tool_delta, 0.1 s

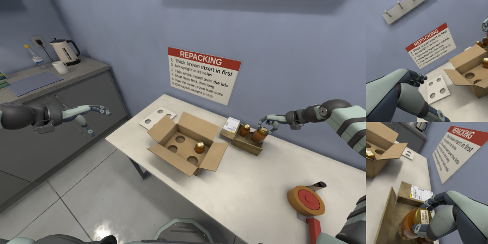R 419 484 409, -21 97 -11, -46 0 89, 32, tips 13 16 105, 21 59 105, 6 61 106, -8 35 47. L -322 347 328, 42 90 9, -36 25 -90, 81, tips 13 10 103, 18 -89 104, 3 -89 105, -11 -90 102. Base. Head 2 46. Camera 648, 0 72 69, 100 0 0

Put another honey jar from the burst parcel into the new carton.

R521506450501500498485t502529491i498488497m499485495r500500500 L500500500 B500500500 E500500
